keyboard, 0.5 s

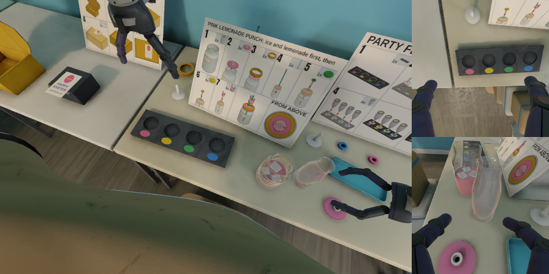R 372 503 112, -76 49 43, 47 -4 88, 75, tips 0 -51 146, 0 41 143. L -145 313 368, 0 100 0, 93 0 -37, 126, tips 0 75 146, 0 -74 147. Base. Camera 582, 0 88 47, 100 0 0

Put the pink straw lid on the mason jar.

R> d10 f13 s38 k5 q25 l20 x33 thumb 0 16 -14 index 0 -15 -8
